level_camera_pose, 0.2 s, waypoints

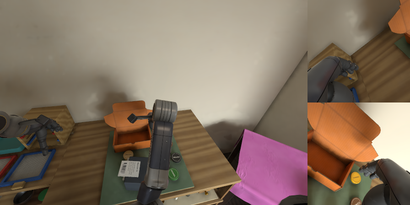R -2 439 401, 0 100 0, -19 0 98, 96, tips 15 -12 123, 21 106 124, 4 106 125, -13 107 122, -28 104 102. L -411 406 321, 0 100 0, 19 0 -98, 96, tips 15 12 123, 21 -106 124, 4 -106 125, -13 -107 122, -28 -104 102. Base. Camera 644, 0 57 83, 100 0 0
R500610350500600500481500598096t500500500i500500500m500500500r500500500l500500500 L397602330500600500519500402096t500500500i500500500m500500500r500500500l500500500 B500500500

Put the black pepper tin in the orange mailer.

L398601330500600500519500402096 B520515496
